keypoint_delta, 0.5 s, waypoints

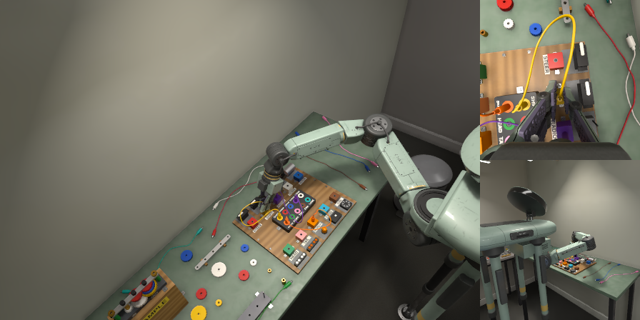R -53 1061 717, -30 93 -24, -63 0 78, 11. Base. Camera 1129, -10 73 67, 99 14 0

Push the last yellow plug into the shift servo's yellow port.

R500505501507499490494500506 B500500500
